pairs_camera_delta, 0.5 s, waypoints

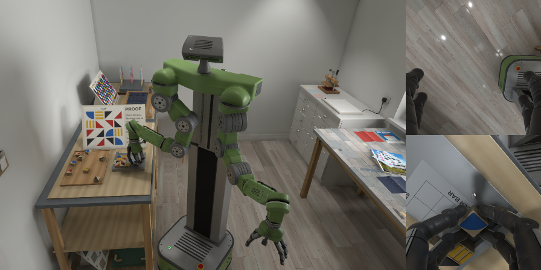R -418 171 1759, -5 86 51, 79 35 -51, 15, tips 19 -15 146, 18 16 146, -18 16 146, -18 -16 146. L 255 462 1131, -5 86 50, -84 -31 44, 126, tips 18 74 147, 18 -74 147, -18 -74 147, -18 74 147. Base. Camera 1094, 5 -86 -50

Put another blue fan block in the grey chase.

R: position x=+11 y=-23 z=+1 rotation rx=-0.1 ry=+0.4 rz=+0.4 grip=+2 thumb thumb_x=-1 thumb_y=-1 thumb_z=+0 index index_x=+0 index_y=+1 index_z=+0 middle middle_x=+0 middle_y=+1 middle_z=+0 ring ring_x=+0 ring_y=+0 ring_z=+0 | L: position x=+0 y=+0 z=+0 rotation rx=-0.1 ry=+0.0 rz=+0.0 | base forward=+0 left=+0 turn_left=+0.0
